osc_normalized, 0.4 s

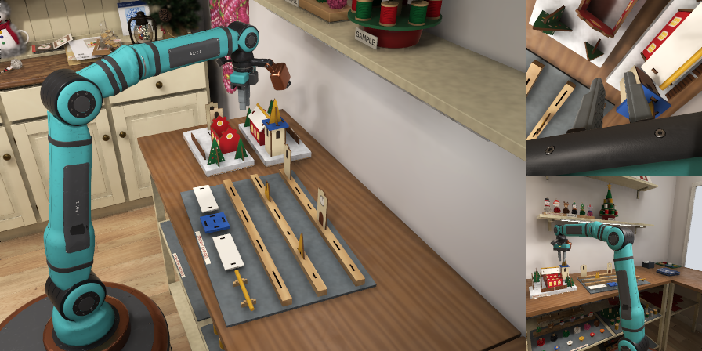R 735 39 207, 0 0 -100, 85 53 0, 24. Base. Camera -140 -1181 893, 51 66 -54, 78 -62 -2

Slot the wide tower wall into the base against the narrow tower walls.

[0.012, -0.416, -0.002, -0.003, 0.007, -0.446, 0.56, 0.000, 0.000, 0.000]
